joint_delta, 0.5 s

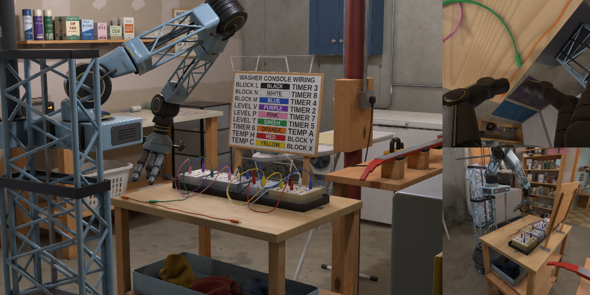R joints 41 61 54 132 -75 40 -129, 477 87 89, -14 14 -98, -93 -35 8, 21, tips 0 -23 158, 30 125 157, 0 21 160, -30 125 157. Torso joints 679. Base. Camera -1436 -1426 607, 83 53 -16, 53 -85 -1

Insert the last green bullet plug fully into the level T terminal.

R475517473503459489533501t500500500i500500500m500500501r500500501 B500500500
